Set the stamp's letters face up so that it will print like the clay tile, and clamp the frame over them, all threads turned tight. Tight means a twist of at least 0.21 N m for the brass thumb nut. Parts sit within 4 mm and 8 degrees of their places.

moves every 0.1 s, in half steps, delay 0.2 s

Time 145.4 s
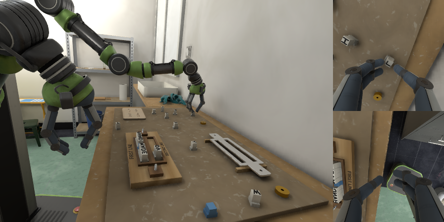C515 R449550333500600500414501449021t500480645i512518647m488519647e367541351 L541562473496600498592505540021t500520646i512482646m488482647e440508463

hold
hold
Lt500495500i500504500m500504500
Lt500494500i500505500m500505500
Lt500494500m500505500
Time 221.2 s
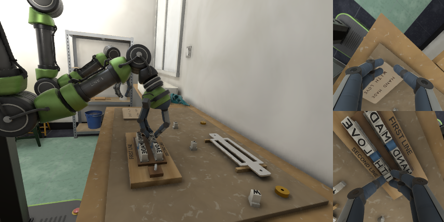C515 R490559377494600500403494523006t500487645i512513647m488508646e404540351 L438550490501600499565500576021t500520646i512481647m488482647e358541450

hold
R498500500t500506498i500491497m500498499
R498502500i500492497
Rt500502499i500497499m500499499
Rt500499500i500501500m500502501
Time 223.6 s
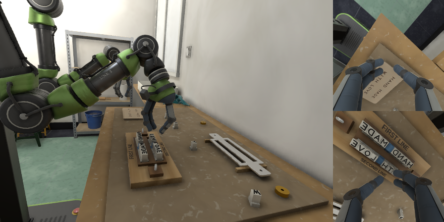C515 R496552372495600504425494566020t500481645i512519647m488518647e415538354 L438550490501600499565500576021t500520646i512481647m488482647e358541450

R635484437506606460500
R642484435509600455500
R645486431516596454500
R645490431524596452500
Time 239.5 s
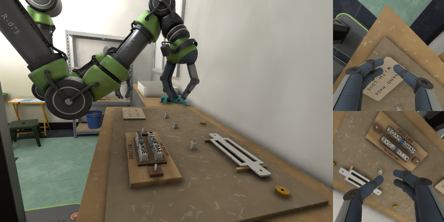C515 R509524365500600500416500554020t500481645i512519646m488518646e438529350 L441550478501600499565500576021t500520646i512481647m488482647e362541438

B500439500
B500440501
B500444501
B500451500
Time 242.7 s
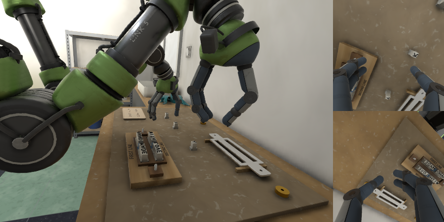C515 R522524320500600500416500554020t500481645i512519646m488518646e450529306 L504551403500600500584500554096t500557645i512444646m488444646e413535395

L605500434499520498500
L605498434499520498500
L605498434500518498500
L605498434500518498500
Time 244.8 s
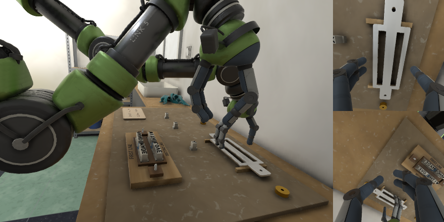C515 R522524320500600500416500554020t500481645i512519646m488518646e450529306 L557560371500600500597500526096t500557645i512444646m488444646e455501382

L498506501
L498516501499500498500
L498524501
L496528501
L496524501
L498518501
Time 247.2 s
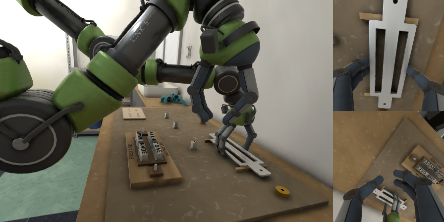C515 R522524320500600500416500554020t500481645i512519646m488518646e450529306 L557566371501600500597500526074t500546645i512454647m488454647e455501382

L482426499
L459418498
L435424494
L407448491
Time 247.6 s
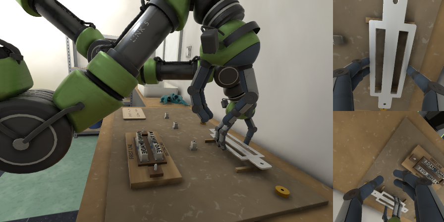C515 R522524320500600500416500554020t500481645i512519646m488518646e450529306 L556558371501600500596499526074t500546645i512454647m488454647e452505382

L392472487
L382488487
L380496486
L379498488
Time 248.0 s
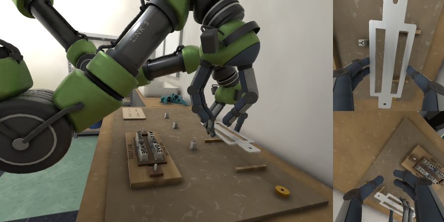C515 R522524320500600500416500554020t500481645i512519646m488518646e450529306 L542550369501600500597499526074t500546645i512454647m488454647e440517382

L380500486
L380500486
L380500486
L380500486
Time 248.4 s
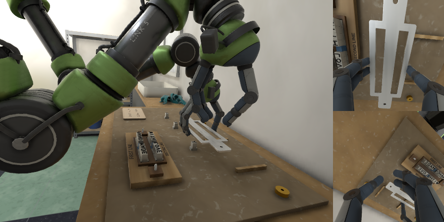C515 R522524320500600500416500554020t500481645i512519646m488518646e450529306 L522549367502600500597499526074t500546645i512454647m488454647e425528383

L382500487
L384502487
L389506489
L410516490
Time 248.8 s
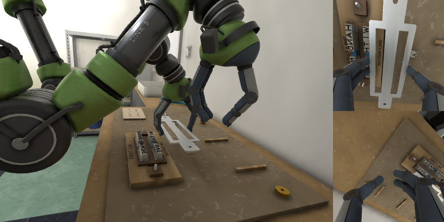C515 R522524320500600500416500554020t500481645i512519646m488518646e450529306 L503550365501600500596499526074t500546645i512454647m488454647e410535385

L435524494
L462528497
L482526498500502502500
L494520499
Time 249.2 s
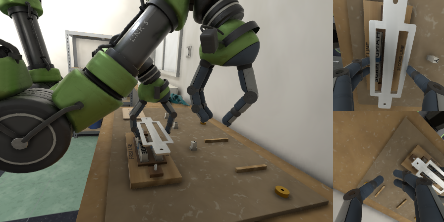C515 R521524320500600500416500554020t500481645i512519646m488518646e450529306 L489552363501600500596499526074t500546645i512454647m488454647e400538387

L498516500
L498510501
hold
hold
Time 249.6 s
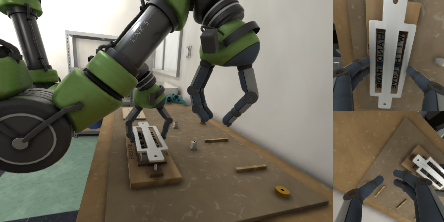C515 R522524320500600500416500554020t500481645i512519646m488518646e450529306 L488556363500600499597500525074t500546645i512454647m488454647e398538388

hold
L498498500
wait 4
L499500498500498500500
L499502496
L501504496
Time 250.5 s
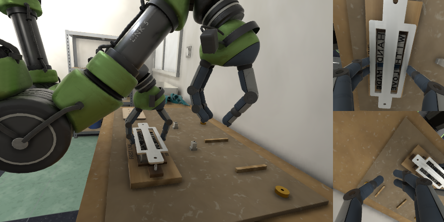C515 R522524320500600500416500554020t500481645i512519646m488518646e450529306 L487557363500600499597500525074t500546645i512454647m488454647e398538388

L501504496
L499504498
L498506500
L498506501
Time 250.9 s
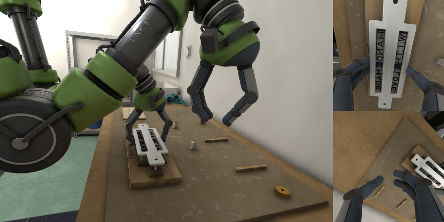C515 R522524320500600500416500554020t500481645i512519646m488518646e450529306 L488558362500600499596500526074t500546645i512454647m488454647e398538388

L498506501
L498506500
L498506500
hold
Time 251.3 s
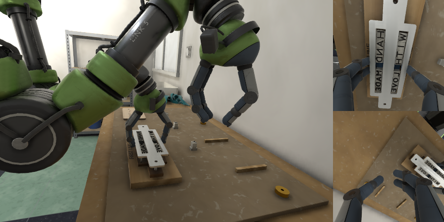C515 R522524320500600500416500554020t500481645i512519646m488518646e450529306 L488559362500600499597500526074t500546645i512454647m488454647e398539388

hold
hold
L498502500
L498506500
L498510500
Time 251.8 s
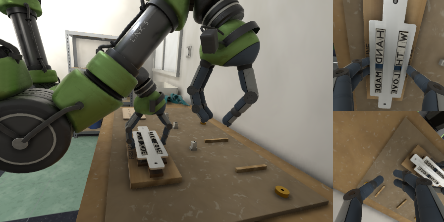C515 R522524320500600500416500554020t500481645i512519646m488518646e450529306 L488560362500600499596500526074t500546645i512454647m488454647e397539388

L498510501
L498510501
L498508501
L498506500
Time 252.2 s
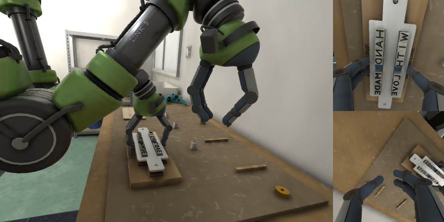C515 R522524320500600500416500554020t500481645i512519646m488518646e450529306 L488562362500600499596500526074t500546645i512454647m488454647e397539388

L498504500
hold
hold
hold
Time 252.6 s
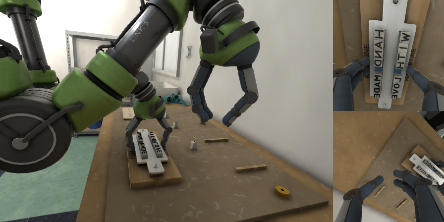C515 R522524320500600500416500554020t500481645i512519646m488518646e450529306 L488563362500600499596500526074t500546645i512454647m488454647e396539388

L498500501t500487499i500511499m500511499
Lt500496500i500504500m500504500
Lt500501500i500499500m500499500
Lt500502500i500498500m500498500
Lt500503500i500497500m500497500
Lt500504500i500496500m500496500
Lt500505500i500495500m500495500
hold
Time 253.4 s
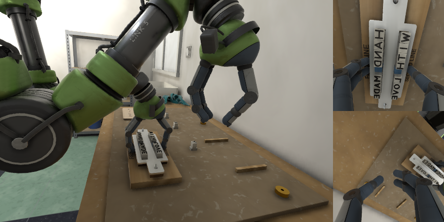C515 R522524320500600500416500554020t500481645i512519646m488518646e450529306 L488563362500600499596500526082t500550645i512451647m488451647e396539389

L498498500i500498500m500498500
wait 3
L498482500t500491500i500508500m500508500
L500464502500496500500t500487500i500512500m500512500
L509444513500474500500t500487500i500512500m500512500
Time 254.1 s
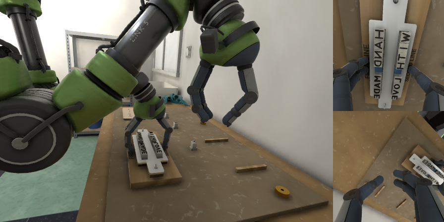C515 R522524320500600500416500554020t500481645i512519646m488518646e450529306 L488563362500600499596500526088t500553645i512448647m488448647e396539388

L520436528502446500500t500488500i500512500m500512500
L534448546500414500500t500488500i500512500m500512500
L546468557500390500500t500493500i500507500m500507500
L560484565499380496500t500493499i500505499m500505499
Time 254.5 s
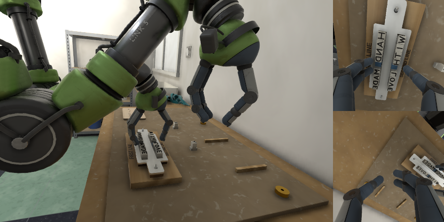C515 R521524320500600500416500554020t500481645i512519646m488518646e450529306 L490555365500600500590500543058t500538645i512462647m488462647e404537386

L578488569499380487500t500497500i500503500m500503500
L600488570498390477500t500497500i500503500m500503500
L620488573498400468500t500491498i500508499m500508499
L631490576493408463500t500499500i500501500m500501500
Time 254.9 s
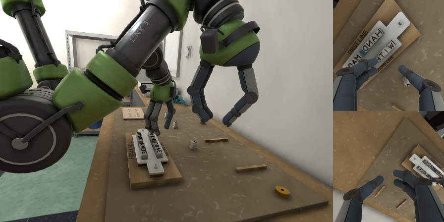C515 R522524320500600500416500554020t500481645i512519646m488518646e450529306 L501552375504600499544499590044t500530645i512469646m488469646e418532384

L635492579487412462500t500494499i500505499m500505499
L635496579477408459500t500504502i500499501m500499501
L633498577468402457500
L624502572455396456500t500504501
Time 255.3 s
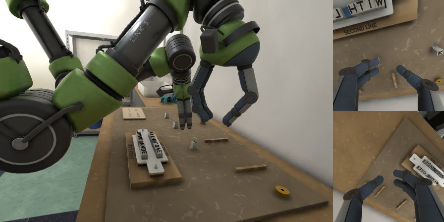C515 R522524320500600500416500554020t500481645i512519646m488518646e450529306 L523551388523597501491501600034t500525644i512474646m488474646e433523386

L613504566447390458500
L595506559441386465500
L576506552437384472500
L554502547437382480500
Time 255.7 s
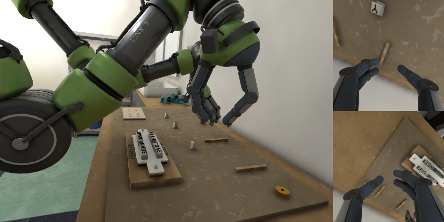C515 R522524320500600500416500554020t500481645i512519646m488518646e450529306 L544551400546589499441531574039t500529646i512472647m488472647e446513393

L538500545436382490500
L519498546438380501500
L504496549440380510500
L487496550443380521500
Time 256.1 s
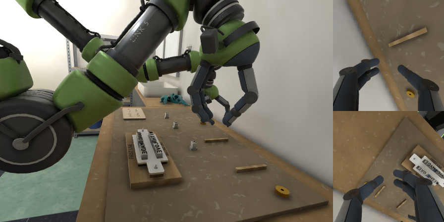C515 R522524320500600500416500554020t500481645i512519646m488518646e450529306 L554552407555583503417555507039t500529646i512472647m488472647e453505401

L472496553445382530500
L455496557449382541500
L440496559453384548500
L425496560462384554500
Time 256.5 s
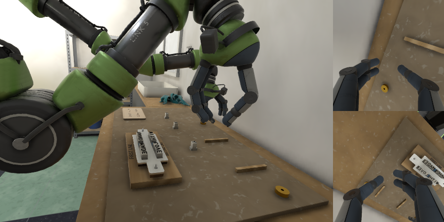C515 R522524320500600500416500554020t500481645i512519646m488518646e450529306 L552552416540591509432536437039t500529646i512472647m488472647e456498410

L425496562467384556500
L457498564475380541500
L498498565484374521500
L529502565492372506500
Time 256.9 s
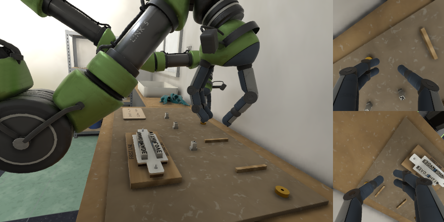C515 R522524320500600500416500554020t500481645i512519646m488518646e450529306 L541552426507600503483504402040t500529646i512472647m488472647e456495419

L540508562498374501500
L538520553498394500500
L530534538500420498500
L517538523500452498500
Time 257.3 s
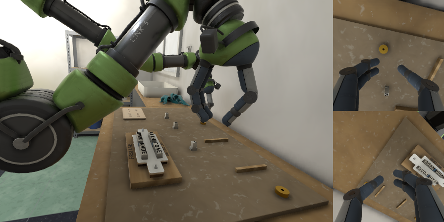C515 R521524320500600500416500554020t500481645i512519646m488518646e450529306 L545553437499600500552500415040t500529646i512472647m488472647e454496423

L506536510502476499500
L501528504
L498520500
L498512500
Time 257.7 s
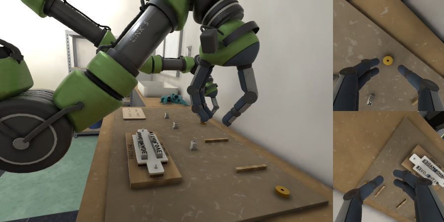C515 R522524320500600500416500554020t500481645i512519646m488518646e450529306 L548559441499600500574500433040t500529646i512472647m488472647e454497423

L497506497
hold
L496500499
hold
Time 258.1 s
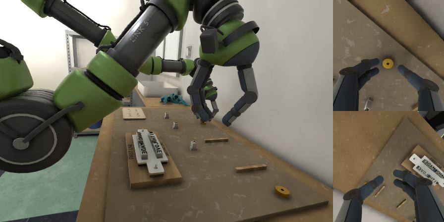C515 R522524320500600500416500554020t500481645i512519646m488518646e450529306 L548562441500600500574500433040t500529646i512472647m488472647e454497423

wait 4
L497496497
hold
hold
L497498497
hold
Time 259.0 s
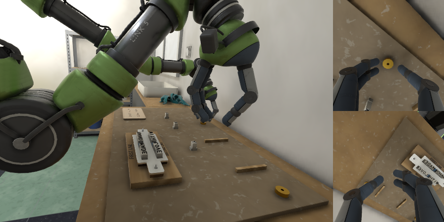C515 R522524320500600500416500554020t500481645i512519646m488518646e450529306 L548562441500600500574500433040t500529646i512472647m488472647e454497423

hold
L495504497
L495512495
L495522495
L495524497
L497522497
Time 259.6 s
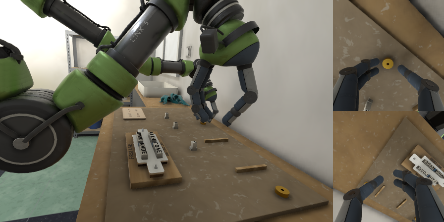C515 R521524320500600500416500554020t500481645i512519646m488518646e450529306 L548564441500600500574500433040t500529646i512472647m488472647e454497423

L496516499
hold
L496502499
hold
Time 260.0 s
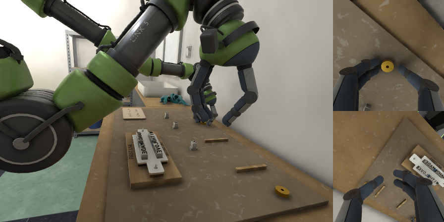C515 R522524320500600500416500554020t500481645i512519646m488518646e450529306 L548567441500600500574500433040t500529646i512472647m488472647e454496423

Lt500496500i500505500m500505500
Lt500488500i500512500m500512500
Lt500496499i500503499m500503499
Lt500493498i500506498m500506498
Lt500491497i500508498m500508498
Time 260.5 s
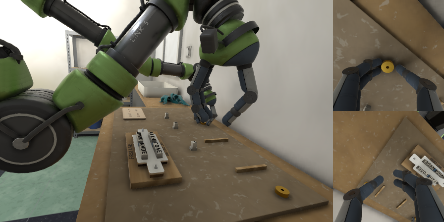C515 R521524320500600500416500554020t500481645i512519646m488518646e450529306 L548567441500600500574500433025t500522645i512479647m488479647e454496423

hold
Lm500505499
Li500507498
hold
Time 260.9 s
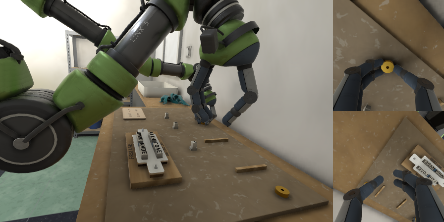C515 R522524320500600500416500554020t500481645i512519646m488518646e450529306 L548567441500600500574500433019t500518644i512481646m488483646e454496423

hold
R510504500500496498500 L497486497
R526510502500492498500t500495500i500505500m500505500 L496470499
R552528507500486498500t500490500i500509500m500510500 L496444499
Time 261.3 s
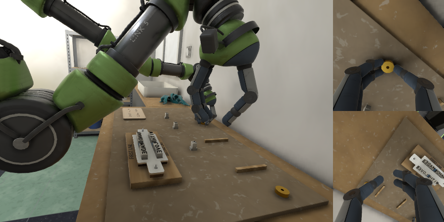C515 R522525320500600500415500553020t500481645i512519646m488518646e450529306 L548567441500600500574500433019t500518644i512481646m488483646e454496423

R576546511500480500500 L496422499
R599562515500472502500 L498404500
R619572518500466500500 L496402499498500500500
R629576520500464500500 L496418499
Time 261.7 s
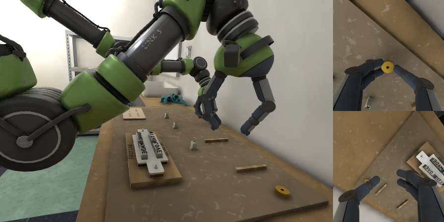C515 R533531322500600500410500544038t500471645i512527646m488527646e453528306 L548556441500600500574500433019t500518644i512481646m488483646e453499423

R633578521500462498500 L496442499
R629580520500464498500 L496466499
R621580518503466497500
R594578513503474497500
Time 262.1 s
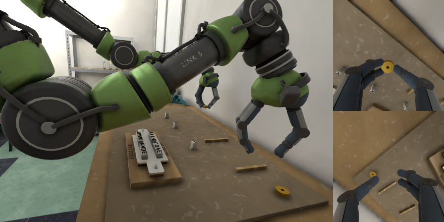C515 R555544326499600499403499524040t500471645i512527646m488528646e462522306 L547545441500600500574499433019t500518644i512481646m488483646e453498423

R562572509501482496500
R532560504500490498500
R512546501
R502532499500498498500
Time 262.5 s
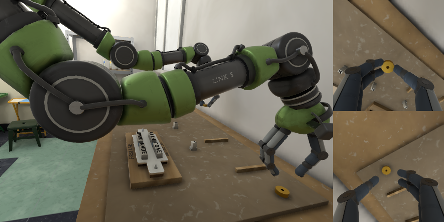C515 R568556328499600500401499512040t500471645i512527646m488528646e469517307 L547545441500600499574500433019t500518644i512481646m488483646e453498423

R498520500
R498512500
R498508500
hold
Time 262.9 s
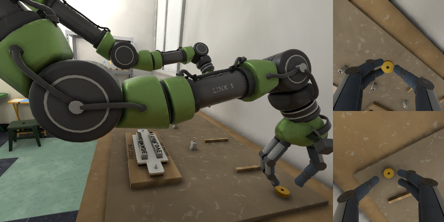C515 R568561328500600500401500511040t500471645i512527646m488528646e468517306 L547545441500600499574500433019t500518644i512481646m488483646e453498423

hold
hold
R499504498
R499512496
R499520496
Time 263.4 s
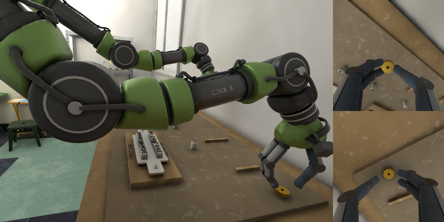C515 R568562328500600500401500511040t500471645i512527646m488528646e468517306 L547545441500600499574500433019t500518644i512481646m488483646e453498423

R499524498
R498522500
R498516500
R498508500
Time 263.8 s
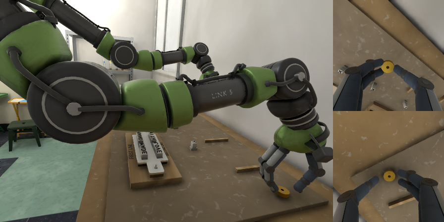C515 R569565328500600500401500511040t500471645i512527646m488528646e468517306 L547545441500600499574500433019t500518644i512481646m488483646e453498423

hold
hold
Rt500504500i500496500m500496500
Rt500511500i500489500m500488500
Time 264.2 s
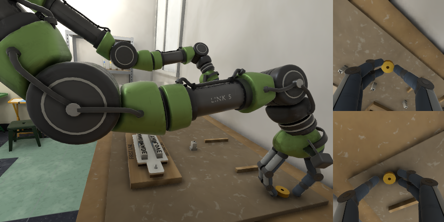C515 R569567328500600500401500511040t500471645i512527646m488528646e468518306 L547545441500600499574500433019t500518644i512481646m488483646e453498423

Rt500511500
Rt500503500i500498500m500498500
Rt500502500i500498500m500498500
hold
